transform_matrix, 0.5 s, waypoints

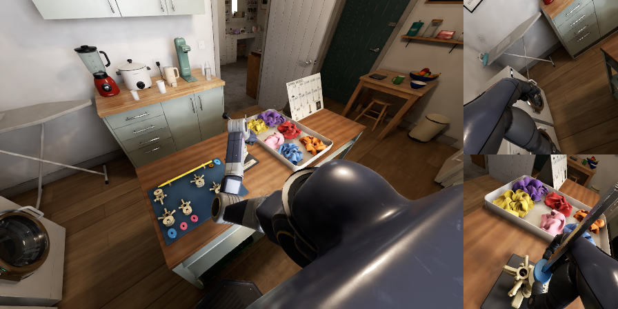R 540 -507 994, 30 0 -96, 0 -100 0, 24, tips 16 20 106, 16 73 108, 6 45 63, -10 43 56, -22 42 50. L 494 348 1273, 0 0 -100, -100 0 0, 96, tips 15 12 123, 21 -106 124, 4 -106 125, -13 -107 122, -28 -104 102. Base. Head -40 45. Camera 95 -52 1537, 54 -46 -70, -64 -76 0
right matrix: 0.955 -0.003 0.295 0.540 -0.004 -1.000 0.002 -0.507 0.295 -0.003 -0.955 0.994; gripper: 0.024; thumb: 0.016 0.020 0.106; index: 0.016 0.073 0.108; middle: 0.006 0.045 0.063; ring: -0.010 0.043 0.056; little: -0.022 0.042 0.050
left matrix: 0.000 -1.000 -0.003 0.494 -1.000 0.000 -0.002 0.348 0.002 0.003 -1.000 1.273; gripper: 0.096; thumb: 0.015 0.012 0.123; index: 0.021 -0.106 0.124; middle: 0.004 -0.106 0.125; ring: -0.013 -0.107 0.122; little: -0.028 -0.104 0.102
base: 0.000 0.000 0.000
head: -0.700 0.779

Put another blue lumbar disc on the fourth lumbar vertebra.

right matrix: 0.954 -0.014 0.298 0.539 -0.014 -1.000 -0.002 -0.507 0.298 -0.002 -0.955 0.966; gripper: 0.021; ring: -0.011 0.043 0.056; little: -0.021 0.041 0.051
left matrix: 0.000 -1.000 -0.002 0.494 -1.000 0.000 -0.002 0.348 0.002 0.002 -1.000 1.274
head: -0.699 0.779
